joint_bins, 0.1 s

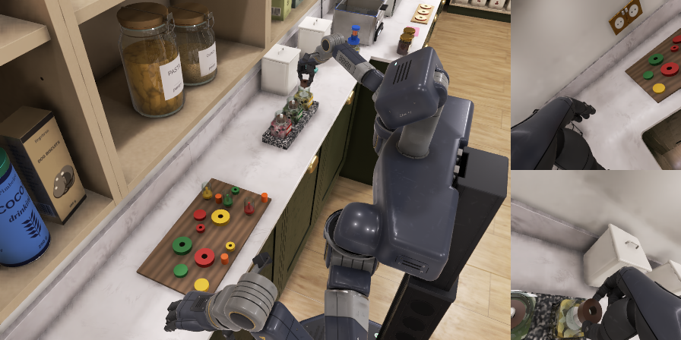R joints 73 84 -67 44 71 -64 -4, 514 -684 154, 0 0 -100, 88 -48 0, 18, tips 15 23 124, 15 68 125, 6 45 63, -10 42 56, -22 41 51. L joints 103 71 -39 110 88 -106 -3, 299 456 259, 0 0 -100, -100 0 0, 96, tips 15 12 123, 21 -106 124, 4 -106 125, -13 -107 122, -28 -104 102. Torso joints 627. Base. Camera 37 760 1047, 32 -66 -68, -90 -44 0

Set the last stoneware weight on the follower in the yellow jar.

128 126 128 129 127 129 128 8 128 128 128 128 128 128 128 128 128 128 128 128 128 128 128 128 128 128 128 128 128 128 255 128 128 128 128 128 128 128 128 128 128 128 128 128 128 128 128 128 128 128
